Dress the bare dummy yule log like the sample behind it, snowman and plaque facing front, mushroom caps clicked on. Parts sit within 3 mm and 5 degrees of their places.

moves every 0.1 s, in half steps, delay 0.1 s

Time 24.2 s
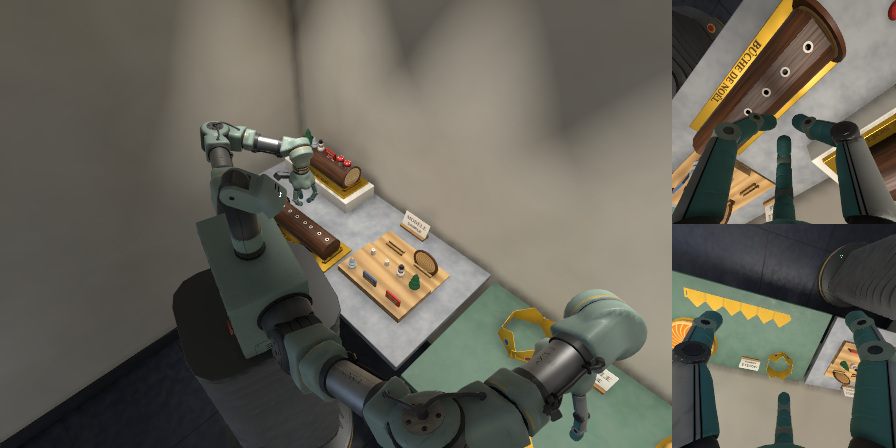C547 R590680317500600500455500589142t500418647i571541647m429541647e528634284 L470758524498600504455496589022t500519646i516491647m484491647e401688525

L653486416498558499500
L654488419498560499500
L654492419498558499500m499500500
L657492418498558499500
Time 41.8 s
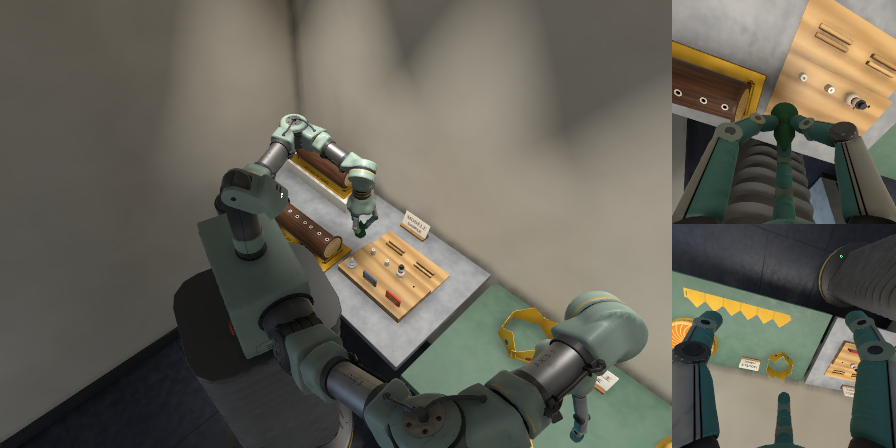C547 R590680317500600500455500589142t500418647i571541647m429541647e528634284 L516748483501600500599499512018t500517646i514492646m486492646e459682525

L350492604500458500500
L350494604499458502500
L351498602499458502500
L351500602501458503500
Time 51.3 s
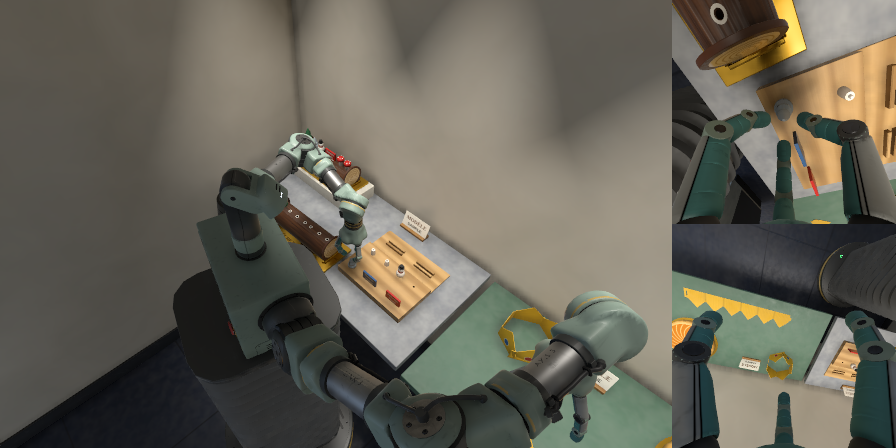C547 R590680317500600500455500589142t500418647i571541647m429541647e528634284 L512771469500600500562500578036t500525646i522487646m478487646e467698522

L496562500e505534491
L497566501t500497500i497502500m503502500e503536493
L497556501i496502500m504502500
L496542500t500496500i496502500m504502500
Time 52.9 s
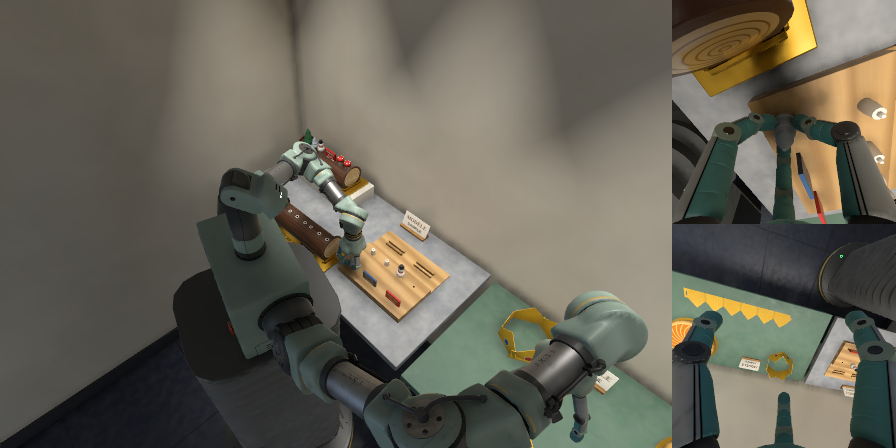C547 R590680317500600500455500589142t500418647i571541647m429541647e528634284 L512784469499600500562500578022t500520646i516491646m483490646e467705520

L492412505t500495498i493504497m507505497
L475388523500496500500
L450376543500494500500
L422384571500490500500t500494498
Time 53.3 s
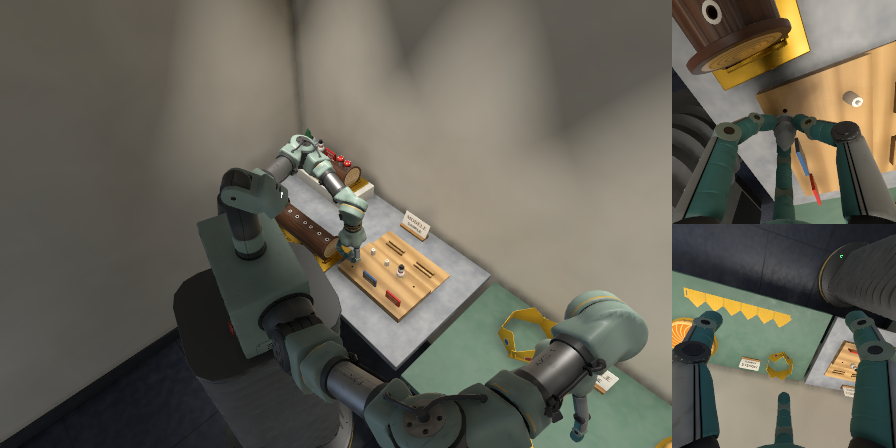C547 R590680317500600500455500589142t500418647i571541647m429541647e528634284 L511772470500600500562500579022t500520646i515491646m484491646e466698522

L400404591498490499500
L384430606500488500500t500493497i492505496m509505496
L377450612500488500500t500492497i491505495m510506495
L374466615500486500500t500492496
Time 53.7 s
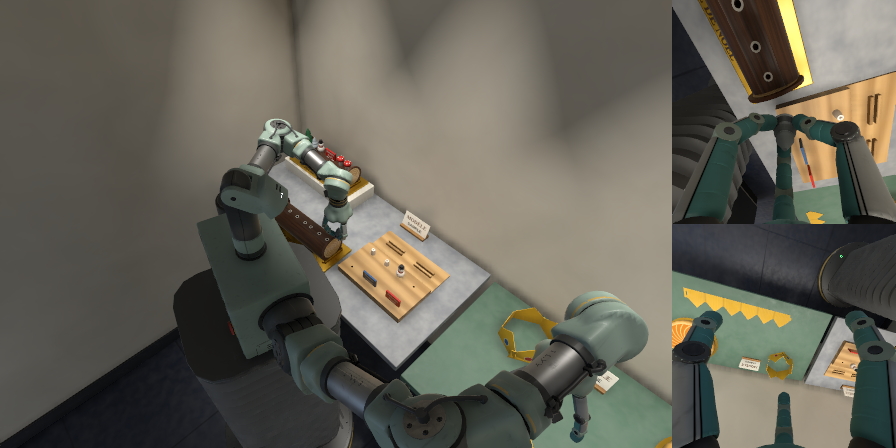C547 R590680317500600500455500589142t500418647i571541647m429541647e528634284 L497756483500600500557500582021t500519646i515491646m484491646e444688529

L374478615500486500500t500495498i494504497m507505497
L373490617500486500500
L373500617500486500500
L374510615500486500500
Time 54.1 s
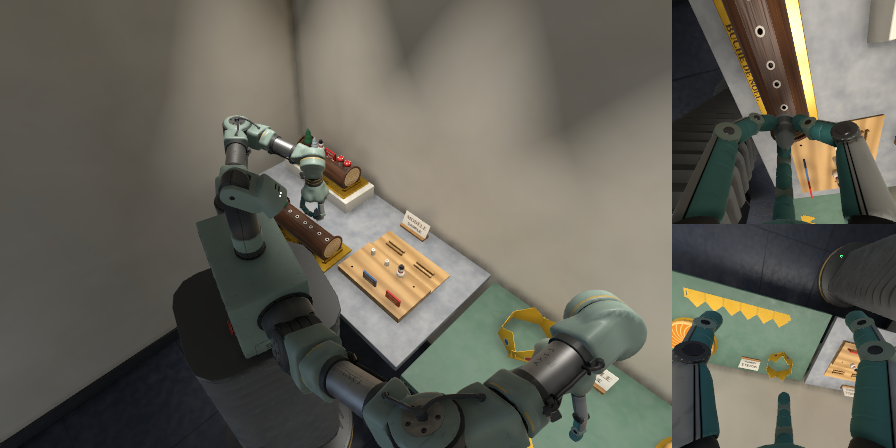C547 R589680317500600500455500589142t500418647i571541647m429541647e528634284 L478751502501600499551500586021t500519646i515491646m484491646e412686528

L378520610502488501500
L397532594502490501500e401508450
L420538571e435508463
L450538541502496501500e467510479
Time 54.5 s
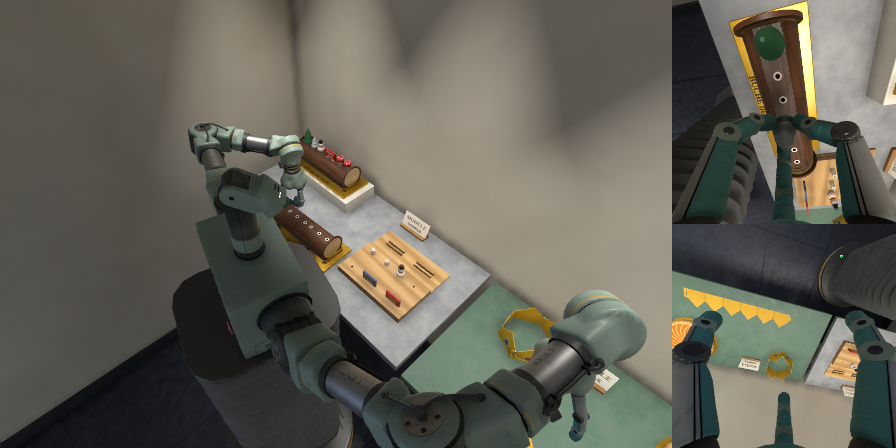C547 R589680317500600500455500589142t500418647i571541647m429541647e528634284 L458754520501600499545500590021t500520646i515491646m484491646e388687520

L475530521
L491520507
hold
hold
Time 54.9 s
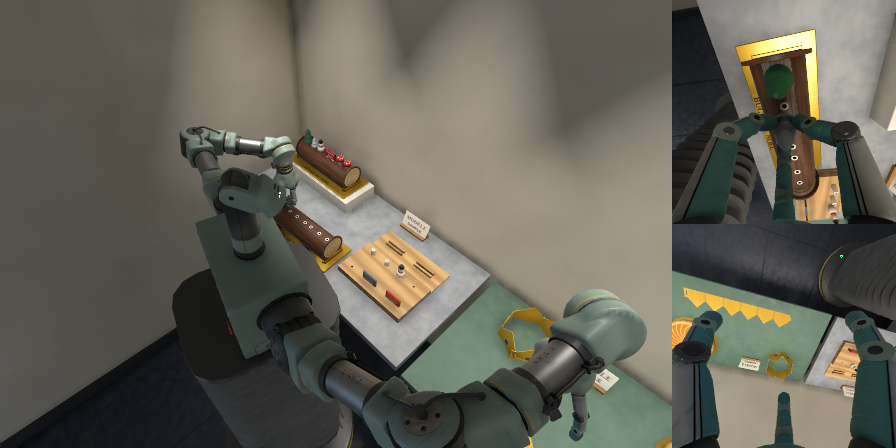C547 R589680317500600500455500589142t500418647i571541647m429541647e528634284 L452760526501600500543500590021t500520646i515491646m484491646e383688517

L499500497
hold
hold
hold
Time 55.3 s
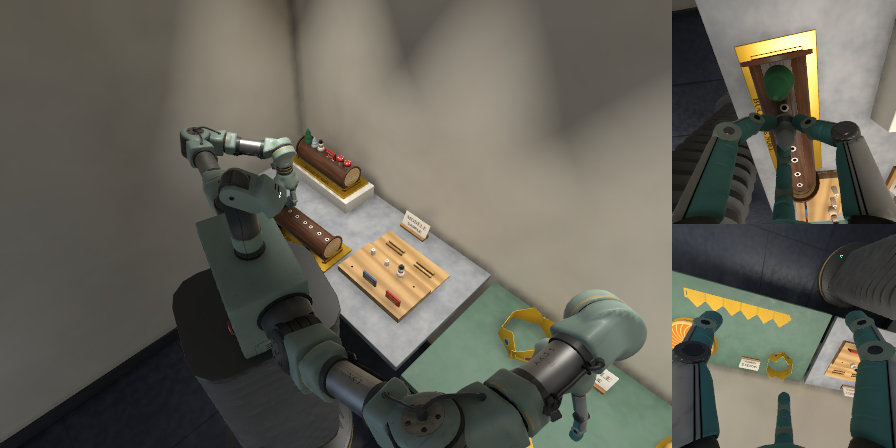C547 R589680317500600500455500589142t500418647i571541647m429541647e528634284 L452761526501600500543500590021t500520646i515491646m484491646e383688517

hold
hold
hold
hold
L499498497
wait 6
L498500499t500494497i495503497m506506496
L496504500
L493508502499500502500
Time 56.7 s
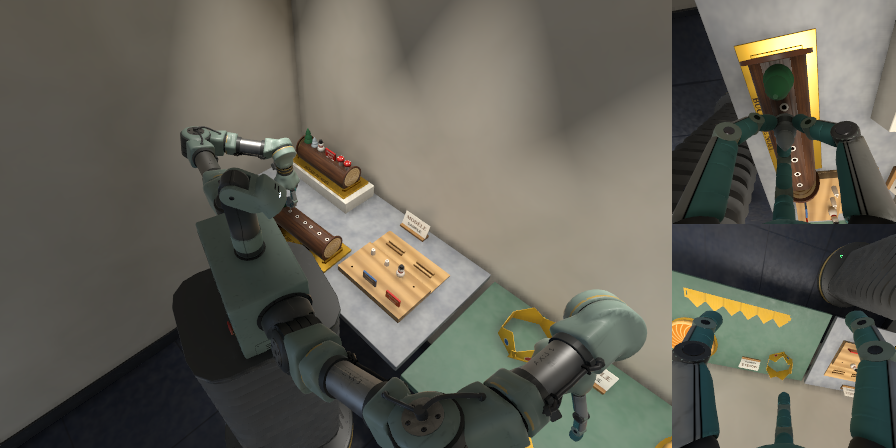C547 R589680317500600500455500589142t500418647i571541647m429541647e528634284 L453761525501600500543500590021t500520646i515491646m484491646e384688517

L492510504
L493510502
L496512500
L496512499
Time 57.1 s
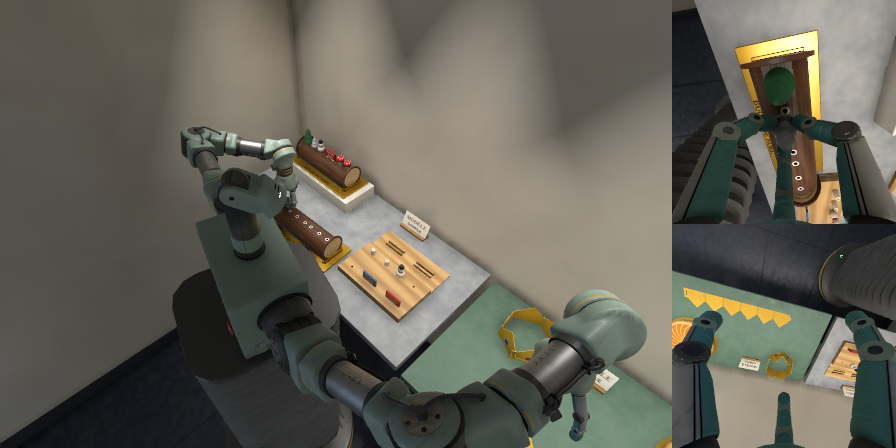C547 R589680317500600500455500589142t500418647i571541647m429541647e528634284 L452763526500600500543500590021t500520646i515491646m483491646e384688517

L498510499
L498508499
L498506499
L498506499m507505497
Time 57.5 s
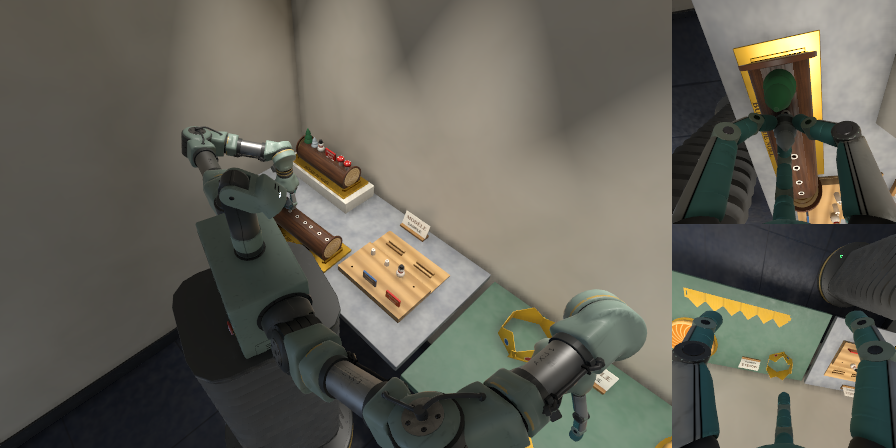C547 R589680317500600500455500589142t500418647i571541647m429541647e528634284 L452765526500600500543500590021t500520646i515491646m483491646e384688518

L499508497
L499510497i496504499
L499512497
L498514499
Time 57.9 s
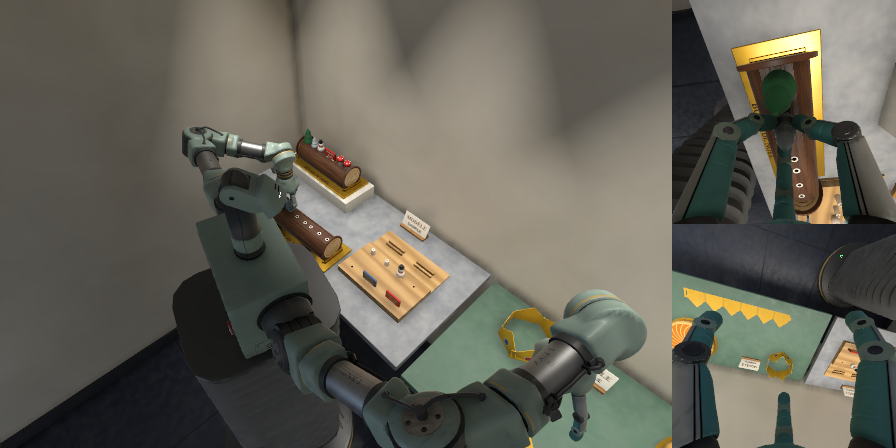C547 R589680317500600500455500589142t500418647i571541647m429541647e528634284 L452766526500600500543500590022t500520646i516491646m483491646e384688518

L498514499
L498510499
hold
hold
